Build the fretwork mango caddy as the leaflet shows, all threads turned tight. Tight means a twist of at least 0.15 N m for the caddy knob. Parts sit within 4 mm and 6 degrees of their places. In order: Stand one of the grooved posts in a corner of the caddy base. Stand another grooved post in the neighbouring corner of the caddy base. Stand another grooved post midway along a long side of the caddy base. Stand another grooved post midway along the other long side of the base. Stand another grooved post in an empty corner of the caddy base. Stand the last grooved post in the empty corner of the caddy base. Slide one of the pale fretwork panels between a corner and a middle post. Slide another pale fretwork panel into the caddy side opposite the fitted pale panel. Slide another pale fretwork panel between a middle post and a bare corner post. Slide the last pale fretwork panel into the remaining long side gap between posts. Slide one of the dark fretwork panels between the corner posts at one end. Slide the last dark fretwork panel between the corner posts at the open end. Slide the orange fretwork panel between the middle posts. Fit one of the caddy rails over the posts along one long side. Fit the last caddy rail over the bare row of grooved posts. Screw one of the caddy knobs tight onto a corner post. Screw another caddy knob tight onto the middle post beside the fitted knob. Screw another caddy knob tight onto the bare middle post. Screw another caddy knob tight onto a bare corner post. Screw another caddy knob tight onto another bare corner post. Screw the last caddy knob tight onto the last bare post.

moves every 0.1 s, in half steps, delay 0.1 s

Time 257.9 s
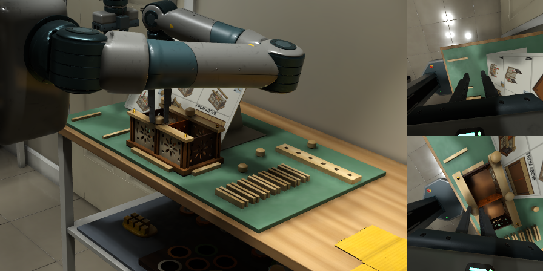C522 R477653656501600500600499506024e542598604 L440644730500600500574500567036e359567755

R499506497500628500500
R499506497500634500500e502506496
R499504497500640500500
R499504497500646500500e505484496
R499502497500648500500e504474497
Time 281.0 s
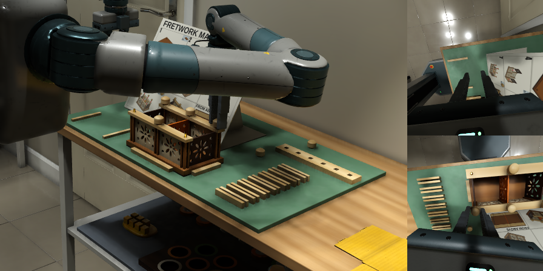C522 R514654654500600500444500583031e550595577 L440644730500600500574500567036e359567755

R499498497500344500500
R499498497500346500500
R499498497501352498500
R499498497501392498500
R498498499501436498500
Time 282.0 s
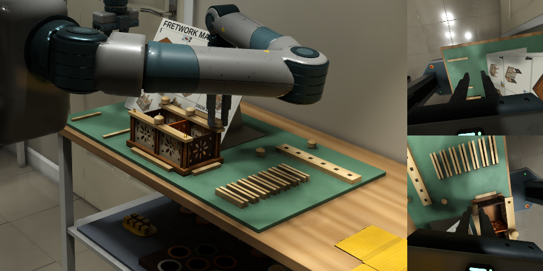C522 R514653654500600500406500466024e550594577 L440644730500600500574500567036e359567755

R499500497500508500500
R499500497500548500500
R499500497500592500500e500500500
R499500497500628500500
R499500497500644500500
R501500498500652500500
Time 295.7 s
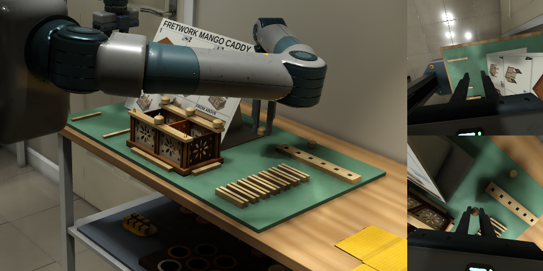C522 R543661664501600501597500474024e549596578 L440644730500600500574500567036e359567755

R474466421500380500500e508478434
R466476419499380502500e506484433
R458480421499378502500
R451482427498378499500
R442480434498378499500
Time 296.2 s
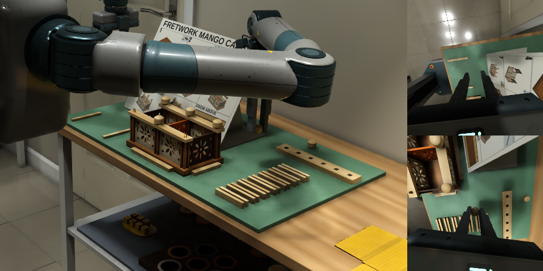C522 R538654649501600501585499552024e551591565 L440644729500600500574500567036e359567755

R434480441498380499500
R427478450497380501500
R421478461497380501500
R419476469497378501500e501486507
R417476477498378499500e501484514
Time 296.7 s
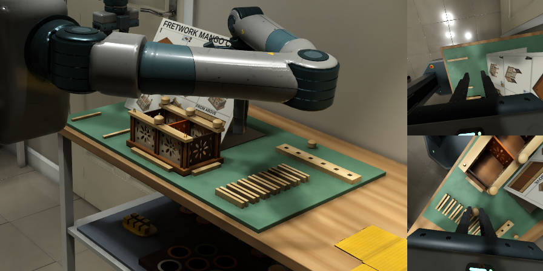C522 R525650638501600501520499598024e551590557 L440644729500600500574500567036e359567755

R414476482500378500500
R411478489500380500500
R411482494497380501500
R415488498498380499500
R418494502498378499500e498496560
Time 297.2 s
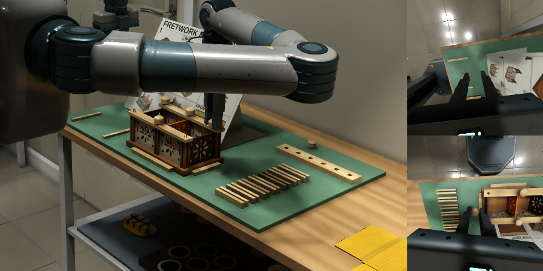C522 R507646635501600501435500576024e551588565 L440644729500600500574500567036e359567755

R429506501500378500500
R441514501499380502500
R459524501499380502500
R475524500500386500500
R488518501500416500500
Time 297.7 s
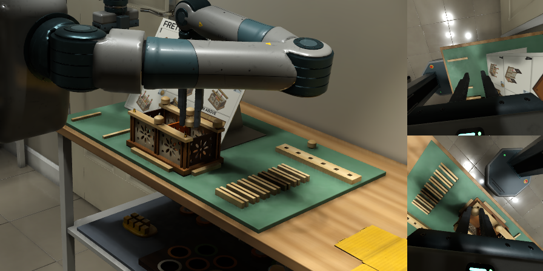C522 R496648636500600500401500512024e551589572 L440644730500600500574500567036e359567755

hold
R496504498500480500500
hold
hold
hold
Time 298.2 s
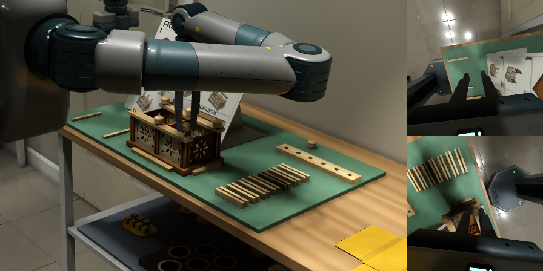C522 R494650636500600500403500476024e550592574 L440644730500600500574500567036e359567755

R499504497500498500500
R501510498
R501516498
R500518500500506500500
R498514499500542500500e499508502
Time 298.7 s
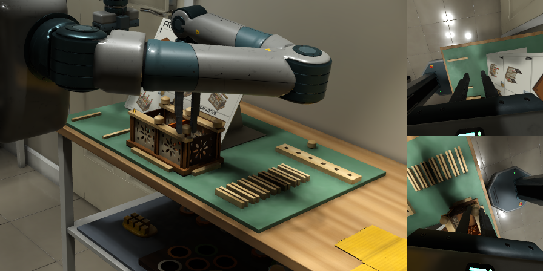C522 R494652636500600500403500475024e550592573 L440644730500600500574500567036e359567755

R498508499500586500500e498504504
R499502497500620500500
R499502497500636500500
R499502497500642500500e501502498
R499502497500644500500
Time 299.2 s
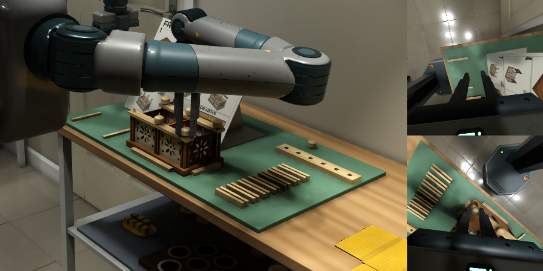C522 R494653636500600500407500536024e550593574 L440644730500600500574500567036e359567755

R499502497500646500500
R499502497500646500500
R499502497501646498500e499502502
R499502497501646498500
R499502497500644500500
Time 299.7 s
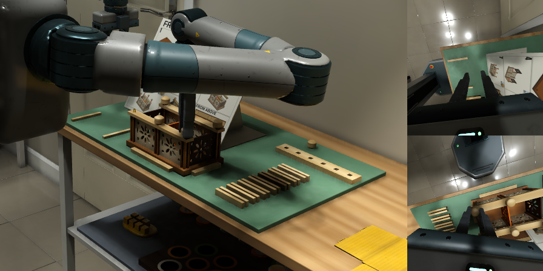C522 R494653636500600500488500599024e550593574 L440644730500600500574500567036e359567755

R499502497500644500500e501502498
R501502498500646500500
R499502497500646500500
R499500497500646500500
R499500497500646500500e500502500
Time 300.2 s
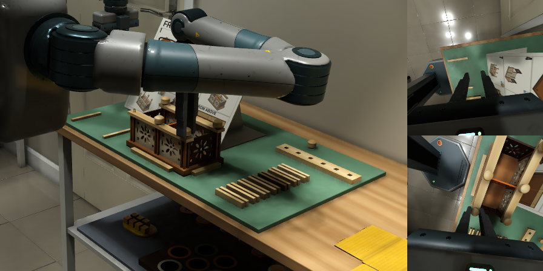C522 R494653636500600500576500565024e550594574 L440644730500600500574500567036e359567755

R499500497501646498500
R499500497501646498500
R499500497501644498500e500502500
R499500497500644500500
R499500497500644500500e501500498
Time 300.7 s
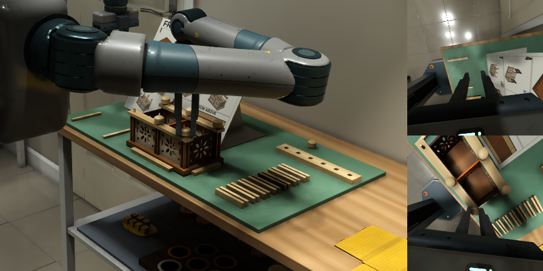C522 R494653636500600500597500474024e550594574 L440644730500600500574500567036e359567755

R501500498500646500500
R501500498500646500500
R499500497500646500500e499502502
R499500497500646500500
R499500497501646498500
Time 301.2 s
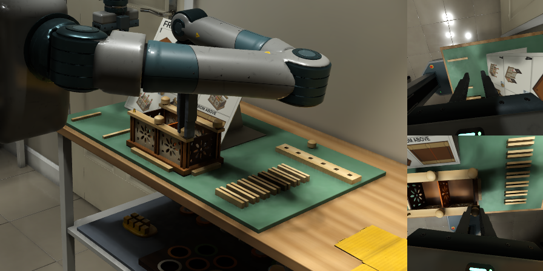C522 R494653636500600500532500405024e550594573 L440644730500600500574500567036e359567755

R499500497500646500500e500498500
R499500497500638500500
R499500497500602500500
hold
hold
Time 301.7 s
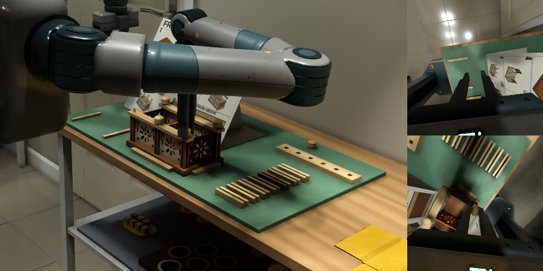C522 R494653636500600500454500411024e550594573 L440644730500600500574500567036e359567755

hold
hold
hold
R499500497500500500510
R499500497500500500507
hold
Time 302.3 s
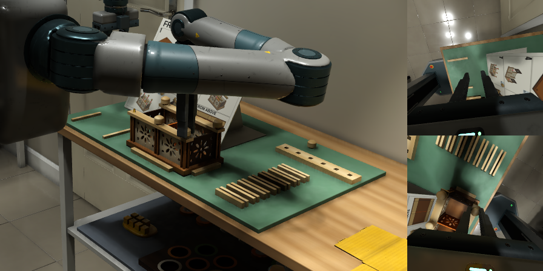C522 R494653636500600500451500413034e550594573 L440644730500600500574500567036e359567755

hold
R498498499500494500500
R498498499500454500500
R498498499500408500500
R501498498500372500500e500496500
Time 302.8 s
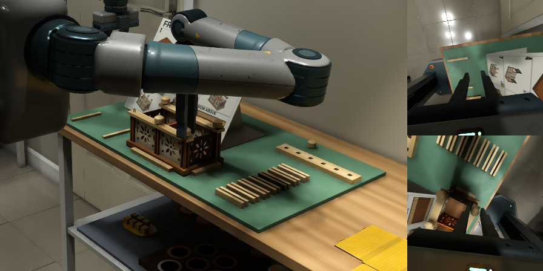C522 R494654636500600500461500408031e550594573 L440644730500600500574500567036e359567755

R501498498500356500500
R501498498500350500500
R499498497501346498500
R498498499501344498500e499500502
R498498499501344498500
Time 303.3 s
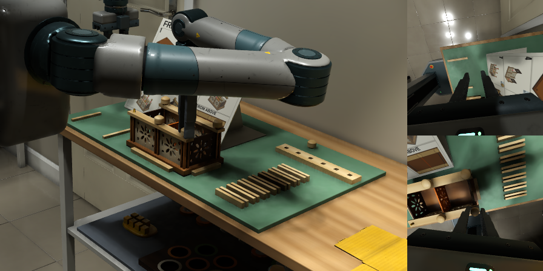C522 R494653636500600500554500416031e550594573 L440644730500600500574500567036e359568755

R498498499500344500500
R499500497500346500500
R499500497500346500500e497498501
R499498497500346500500
R499498497500344500500
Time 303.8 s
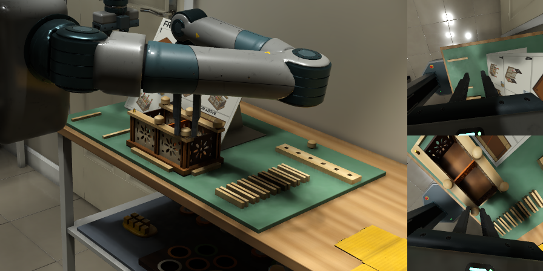C522 R494653636500600500600500494031e550594573 L440644730500600500574500567036e359567755

R498498499500344500500
R498498499500344500500
R498498499500346500500e502496501
R499498497500346500500
R499498497500346500500
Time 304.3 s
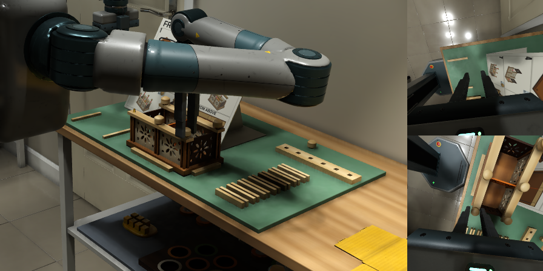C522 R494653636500600500555500584031e550594573 L440644730500600500574500567036e359567755

R499498497500344500500
R499498497501344498500e497498501
R499500497501344498500
R498498499500346500500
R499500497498346499500
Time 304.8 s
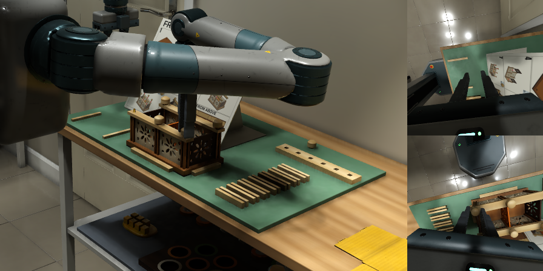C522 R494653636500600501446500584031e550593573 L440644730500600500574500567036e359566755

R500498500498346499500
R500498500501344498500e501498503
R498498499500344500500
R499498497500344500500
R499496497500352500500e498498499
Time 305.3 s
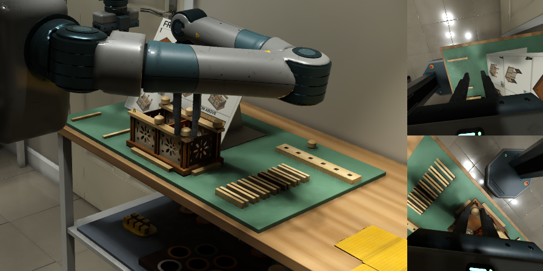C522 R494654636500600500400500506031e550594574 L440645729500600500574500567036e359568755

R499498497500392500500
R499500497500436500500
hold
R499500497501490498469
R500498500501498498500
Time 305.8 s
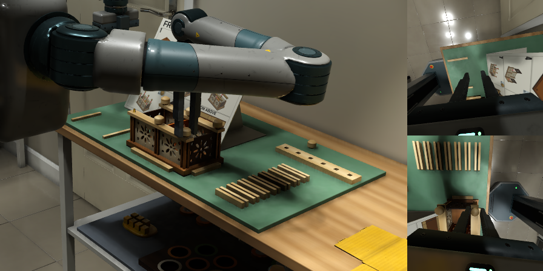C522 R494653636500600500419500442031e550593573 L440644730500600500574500567036e359566755

hold
hold
R500498500500508500500
R499498497500546500500
R499498497501592498500
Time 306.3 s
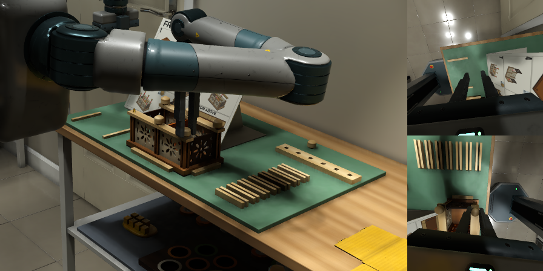C522 R494653636500600500419500441024e550593574 L440644730500600500574500567036e359566755

R499498497501628498500e503500499
R499498497501646498500
R501498498500652500500
R501498498500654500500
R501498498500654500500e498498499
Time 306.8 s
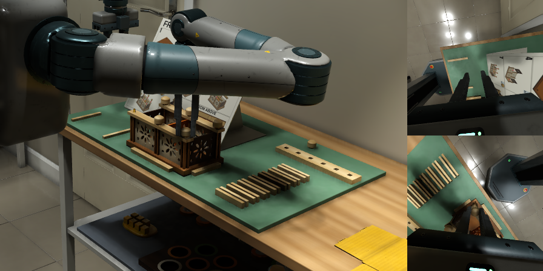C522 R494653636500600500403500525024e550594574 L440644730500600500574500567036e359568755

R501498498501656498500
R499498497501656498500
R499500497501656498500e498502504
R499500497500654500500
R499500497500654500500
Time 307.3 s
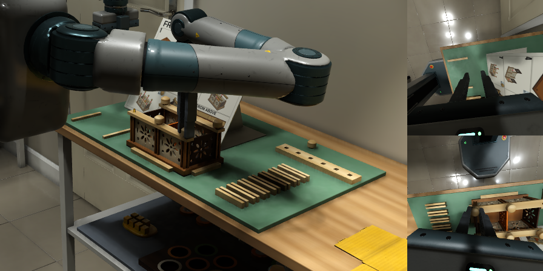C522 R494653636500600500463500593024e550594573 L440644730500600500574500567036e359566755

R499500497500656500500e503498499
R499500497500656500500
R499500497500656500500
R499498497500656500500
R499498497500654500500
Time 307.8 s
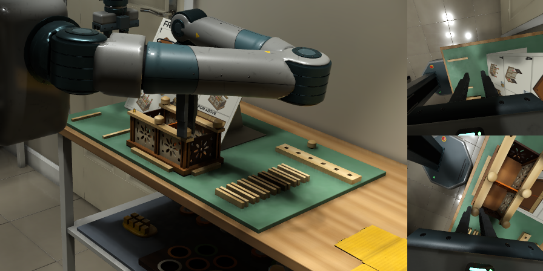C522 R494654636500600500570500572024e550594573 L440644730500600500574500567036e359568755

R499498497500654500500
R499498497500654500500e500498500
R499498497500656500500
R498498499500656500500
R498500499500656500500
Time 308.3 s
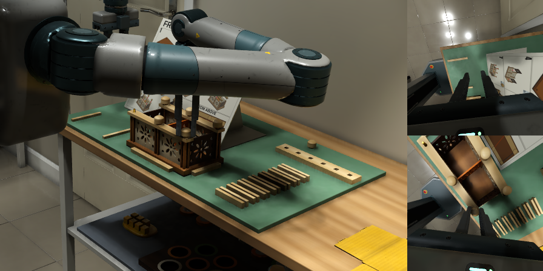C522 R494654636500600500599500486024e550594573 L440644730500600500574500567036e359567755

R499500497500656500500
R499500497500656500500e496500503
R499500497500656500500
R499500497500654500500
R499500497500654500500e497498505
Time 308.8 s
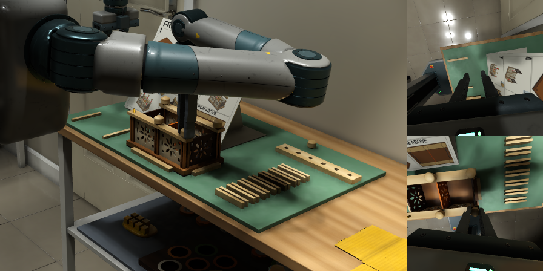C522 R494654636500600500537500407024e550594573 L440644730500600500574500567036e359567755

R501500498498648499500
R501500498498610499500
hold
hold
hold
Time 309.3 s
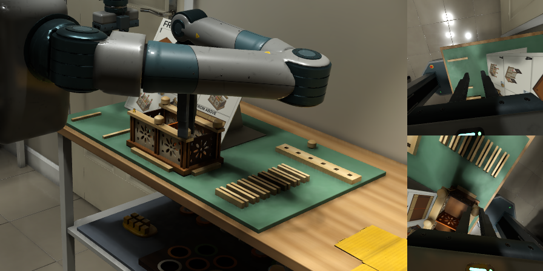C522 R494654636500600500452500412024e550594573 L440644730500600500574500567036e359567755

hold
hold
R498498499500500500510
R498498499500500500507
hold
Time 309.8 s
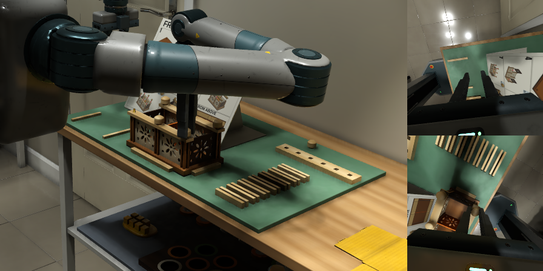C522 R494654636500600500451500413029e550594573 L440644730500600500574500567036e359567755

R499498497
R499498497500492500500
R499498497500454500500
R499500497500410500500
R498500499500374500500e499502502
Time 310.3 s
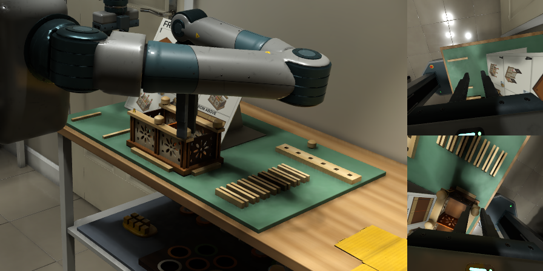C522 R494654636500600500456500410031e550594574 L440644730500600500574500567036e359567755

R498498499500356500500
R498498499500348500500
R499498497500346500500e500500500
R499498497500344500500
R499498497500344500500e500498500
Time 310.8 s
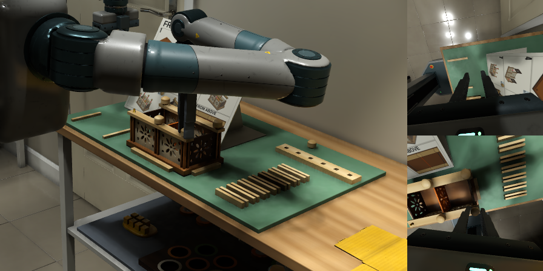C522 R494654636500600500554499416031e550594574 L440644730500600500574500567036e359567755

R499498497500344500500
R498498499500344500500
R498500499500346500500e500498500
R498498499500346500500
R499498497500346500500
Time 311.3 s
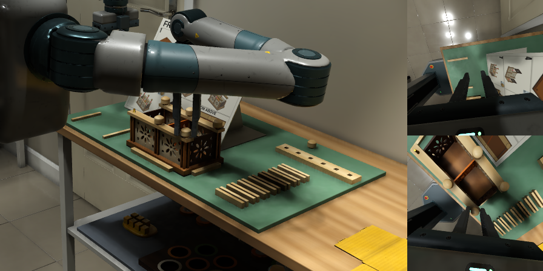C522 R494654636501600500600499505031e550594574 L440644730500600500574500567036e359567755

R499498497500344500500
R499498497500344500500e503498495
R501498498500344500500
R500498500500346500500
R498498499500346500500
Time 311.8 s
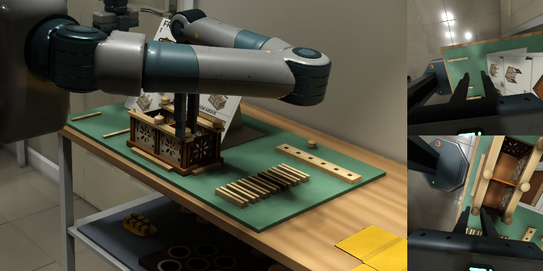C522 R494654636501600500546499589031e550594573 L440644729500600500574500567036e359567755

R499500497498346499500e499502502
R499500497498344499500
R499498497498344499500
R498500499500344500500e501496498
R498498499500346500500
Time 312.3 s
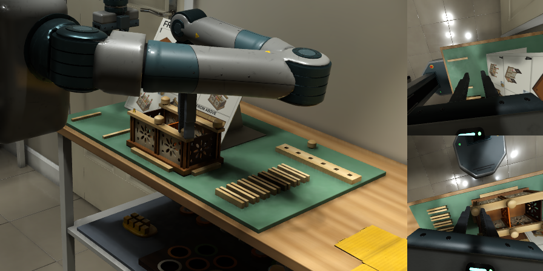C522 R494654636501600500455500589031e550594574 L440644730500600500574500567036e359567755

R499498497500346500500
R499498497498346499500
R499498497498344499500
R499498497500344500500e496498503
R498498499500352500500
